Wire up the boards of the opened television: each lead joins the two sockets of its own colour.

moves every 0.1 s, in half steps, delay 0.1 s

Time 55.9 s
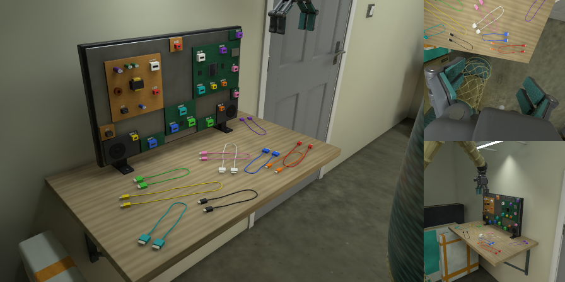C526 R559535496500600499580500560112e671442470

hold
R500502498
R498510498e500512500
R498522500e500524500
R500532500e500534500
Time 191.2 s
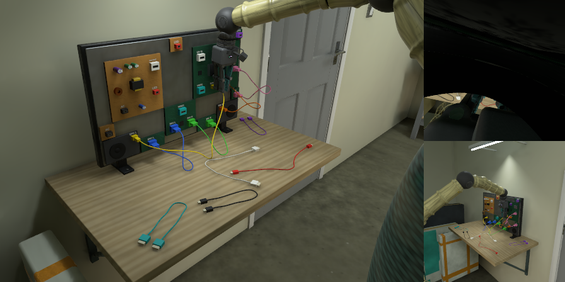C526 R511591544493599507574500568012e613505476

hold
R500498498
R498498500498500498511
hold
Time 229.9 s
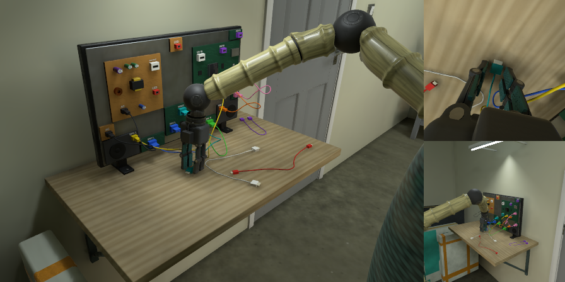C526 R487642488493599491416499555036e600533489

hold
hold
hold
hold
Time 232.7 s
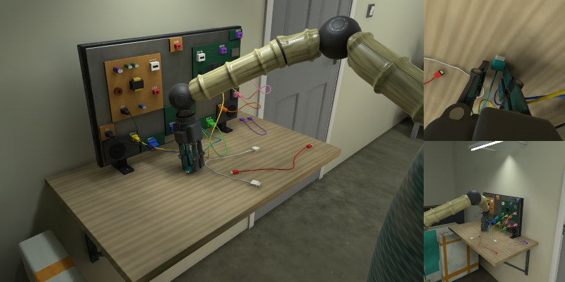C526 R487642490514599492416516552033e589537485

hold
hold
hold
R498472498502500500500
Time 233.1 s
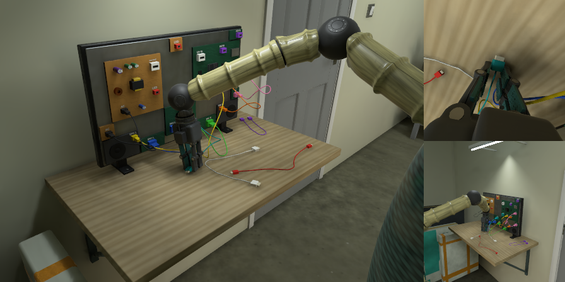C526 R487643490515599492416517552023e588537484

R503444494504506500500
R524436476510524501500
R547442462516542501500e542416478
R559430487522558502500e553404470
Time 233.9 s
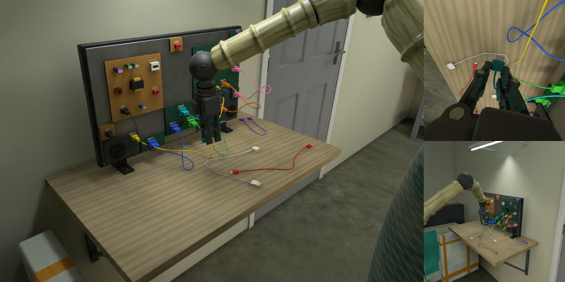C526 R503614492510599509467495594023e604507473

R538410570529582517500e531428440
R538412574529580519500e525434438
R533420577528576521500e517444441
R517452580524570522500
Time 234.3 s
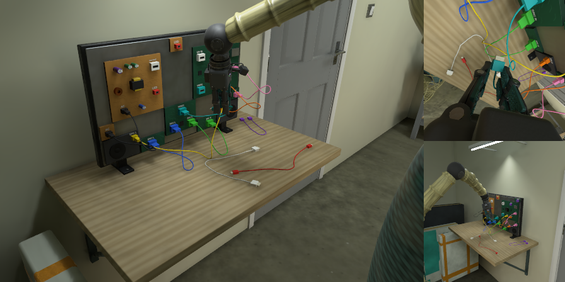C526 R512595508508597524530475592023e611490460

R499490578520560522500
R476516568517544517500
R461524553511528511500
R461516539505512506500
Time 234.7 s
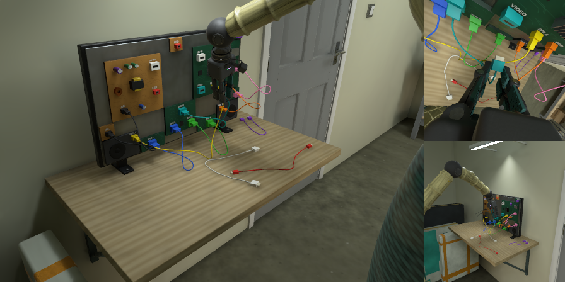C526 R510593524506594534567471568023e606487454

R469508529504502502500e475526516
R484502517
hold
R498498498500500500500
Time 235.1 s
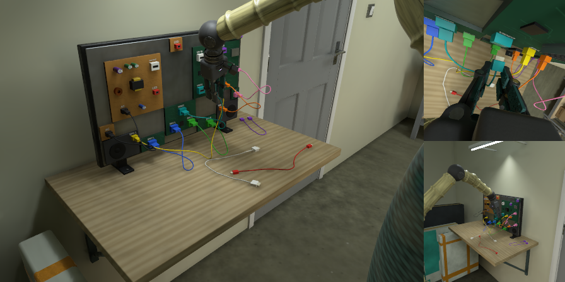C526 R505594530506593536570470565023e600492456

hold
R500502500
R498502500
R490498501
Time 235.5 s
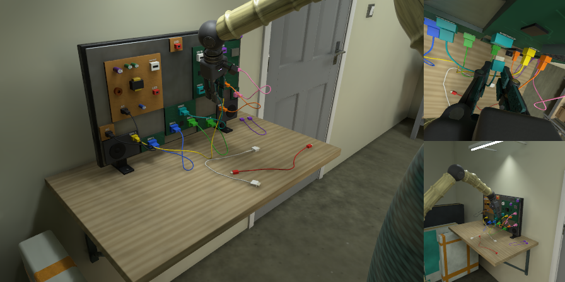C526 R505594530506593536570470565023e600493456

R482494502502502498500
R482496504
R486498503500502500500
hold
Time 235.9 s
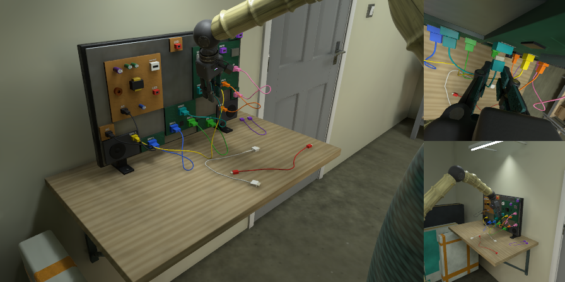C526 R502594530507593537570469564023e596494456

hold
hold
hold
R498498500502502498500
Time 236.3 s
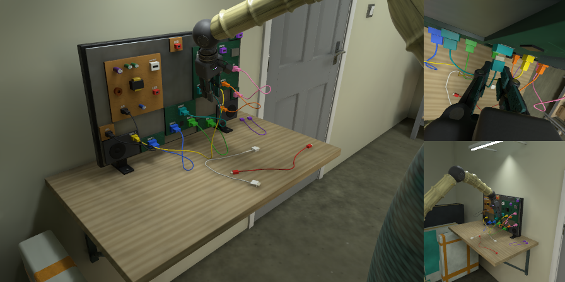C526 R501594531507593536571470564023e596495456

R496498502
R494498503
R495500506
R495500508
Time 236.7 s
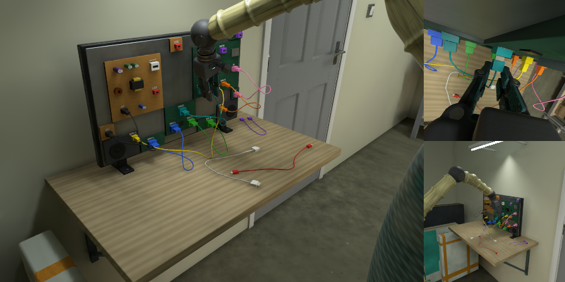C526 R500593531508593537571468563023e594495456

R491500507
R487500511
R485500515502500502500
R484500517
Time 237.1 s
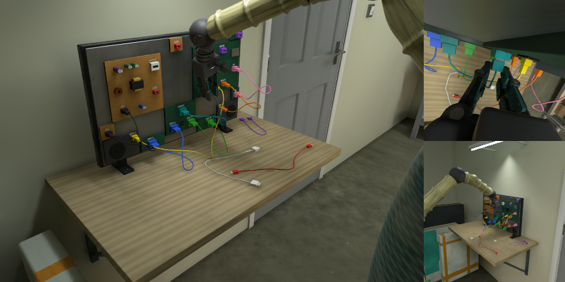C526 R500593532509593536571468563023e593497456

R484500517
hold
hold
R491500509
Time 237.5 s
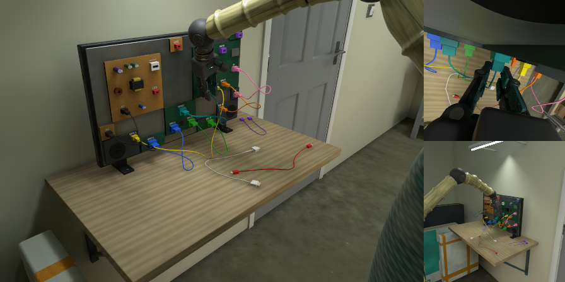C526 R499593533509593536571469563023e592498457

R498500502
R500498498
R503498494
R503498494
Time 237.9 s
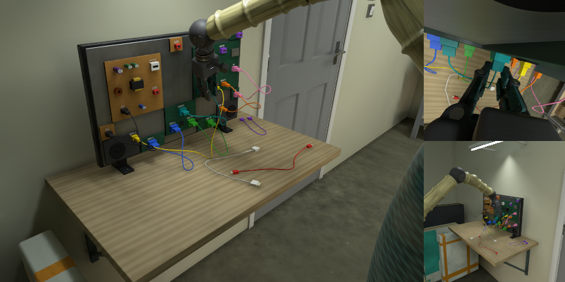C526 R499594533508593537571468563023e593496456

hold
hold
R500498496
R498498498500500500512
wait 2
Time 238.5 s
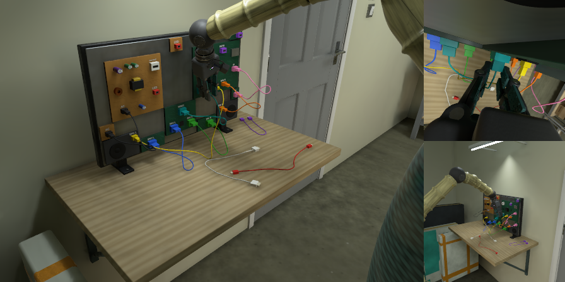C526 R499594533508592537571469563024e593496456

hold
R500500500
hold
hold
R516488477e519480492
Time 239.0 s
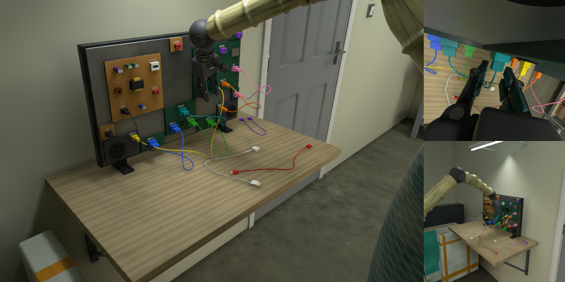C526 R499593533508592537571469563035e593496456

R532474455500502500500e536458477
R555464449499514506500e549446468
R572472454495528512505
R593504474493540515500
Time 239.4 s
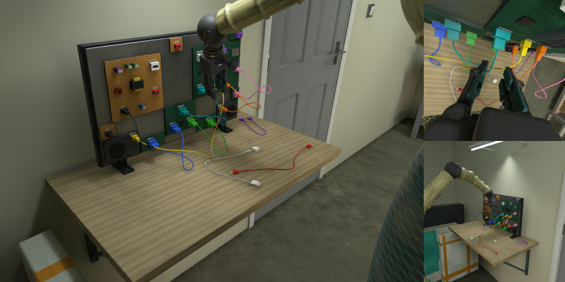C526 R508588524508593537576471558035e600489451

R611534496492550517500
R618550506490558519500e562476503
R616554506488562519500e557484509
R616556510488564517500e550488506
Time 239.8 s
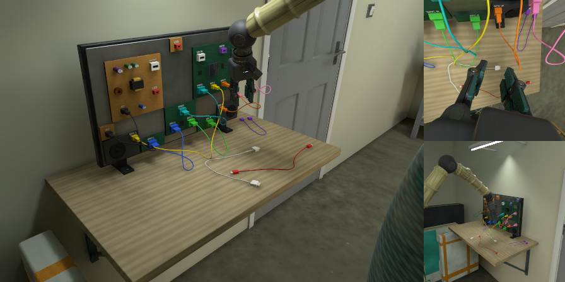C526 R532596522507596528596486524040e613480448

R614556510490566517500e543492508
R612556510491568515500e539494509
R612558510489568513500e533498513
R611560512489566511500e531502515
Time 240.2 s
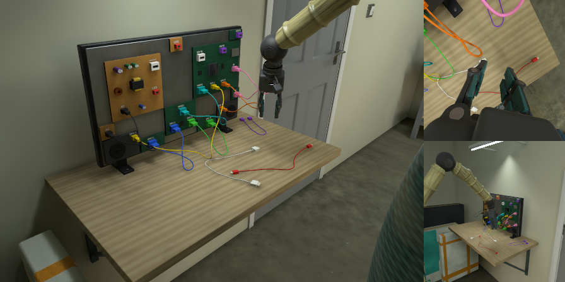C526 R557608524506598518597499474040e624478450

R609560511491564507500e529506519
R607560511492558505500e528510523
R601560511492550505500e524512524
R586560507494540503500e518516526
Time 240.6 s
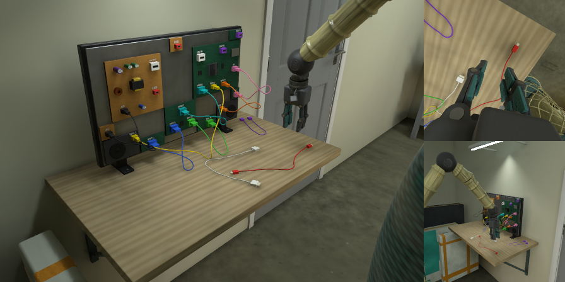C526 R581622527506600508574501433040e631479454

R562554505496528502500e508518527
R534548503498514500500e496518524
R514540501e488518521
R504524500e489510511
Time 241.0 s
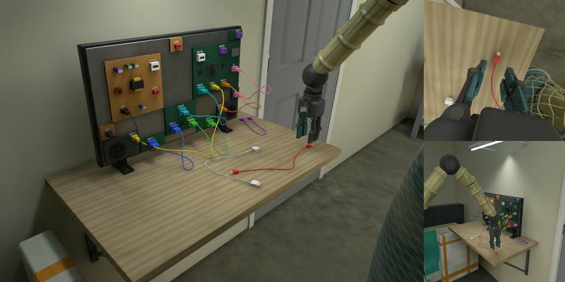C526 R593634528505600504561500421040e634483460

Re494504503
hold
hold
hold
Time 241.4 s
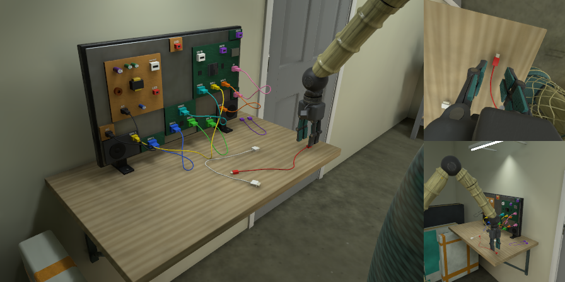C526 R593636528505600504561500421040e633484462

hold
R496512500500500500482
R494524499
R494528501500500498500
R498524500
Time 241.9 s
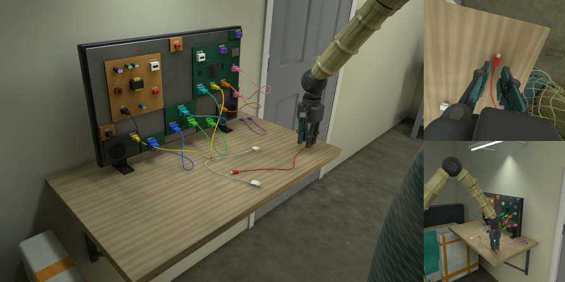C526 R593639528505600504561500421022e631486463

R500520498
R500514500
R500508500
hold
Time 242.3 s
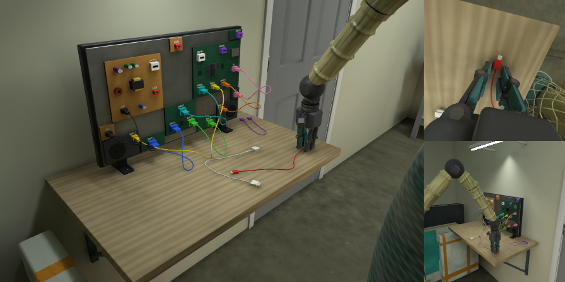C526 R592643528506600504561499421022e628488465

R500502500500500500478
hold
R500502500
hold
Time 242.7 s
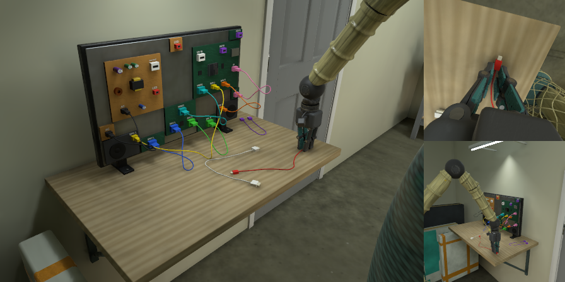C526 R592643528506600504561499421012e628488465

hold
hold
R496474498500498500500e517486489
R485444493500496500500e524472474
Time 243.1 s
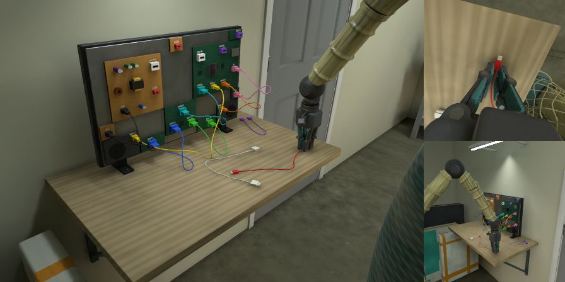C526 R592643528506600504561499421012e628488465

R455430482500486502500
R424432473500474500500
R400438467500466500500
R391446462498460502500e488490481
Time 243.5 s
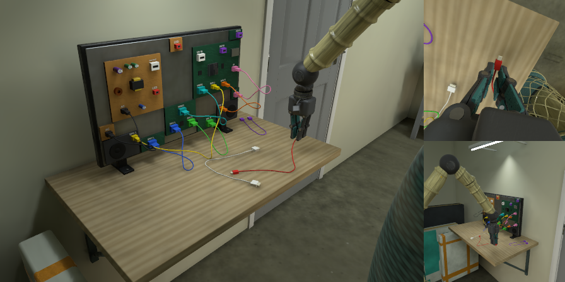C526 R580628524505600505572500431012e630482458

R391448462498456502500e493496491
R391450462500452502500e490500497
R387454462500450502500e486502501
R385454462500450502500e482508502
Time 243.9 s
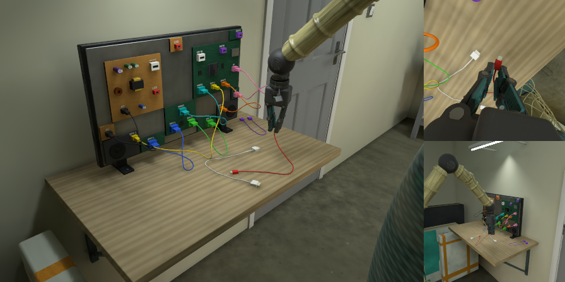C526 R556617516503600506591500460012e626481455

R387454462500448502500e477510506
R387456462500446502500e475514508
R387458462502446502500e469516509
R387458462502448502500e465518509
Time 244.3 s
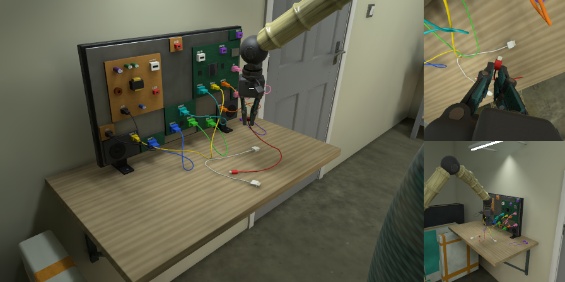C526 R530607507499600506600501499012e621483455

R387456462502448502500e459522509
R387458462502450502500e453524508
R385458464504452502500e445526505
R385458466504454500500e440528501
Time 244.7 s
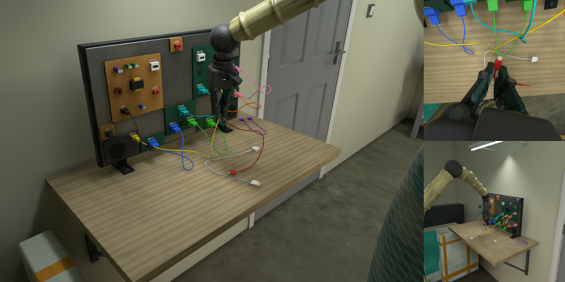C526 R505597500496600507593501537012e611487457

R386458468504458500500e434534498
R388460474504464502500e432536496
R403468486502474502500e436536496
R420478497502482502500e444536499
